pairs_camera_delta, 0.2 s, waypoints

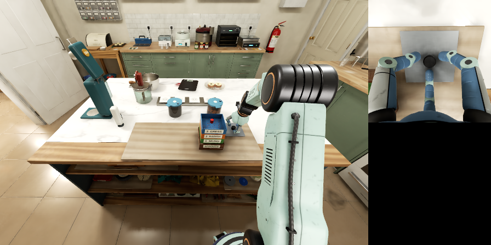R 311 25 841, 1 51 86, 86 44 -27, 40, tips 0 -28 146, 24 14 147, -24 14 147. Base. Camera 629, 0 -74 -67

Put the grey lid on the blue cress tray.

position x=+0 y=+2 z=+3 rotation rx=+0.1 ry=+0.0 rz=+0.0 grip=-1 thumb thumb_x=+0 thumb_y=+0 thumb_z=+0 index index_x=+0 index_y=+0 index_z=+0 middle middle_x=+0 middle_y=+0 middle_z=+0 | base forward=+0 left=+0 turn_left=+0.0
